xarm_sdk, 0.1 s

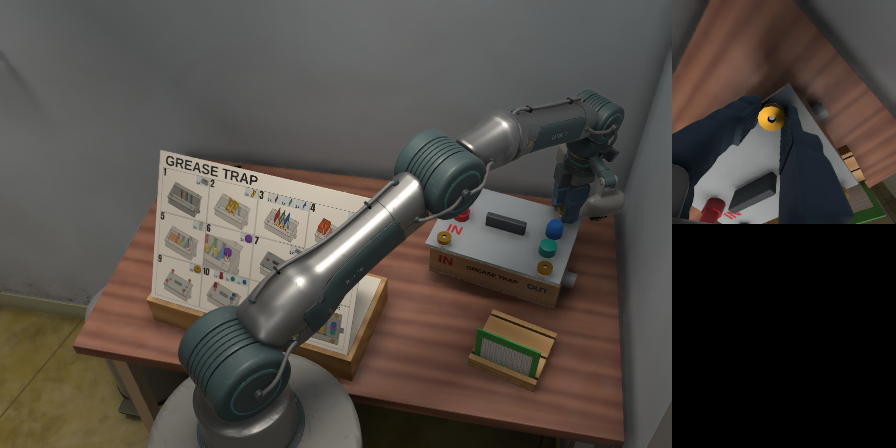R 347 -686 138, 0 1 -100, -100 0 0, 27. Base. Camera -573 -78 1197, 69 -10 -72, -20 -98 -6
arm.set_servo_cartesian([347.4, -685.8, 138.1, -179.7, 0.4, -90.1])
arm.set_gripper_position(258)
base.move(0.0, 0.0, 0.0)

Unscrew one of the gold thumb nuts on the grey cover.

arm.set_servo_cartesian([347.7, -688.3, 138.5, -179.8, 0.0, -82.1])
arm.set_gripper_position(220)
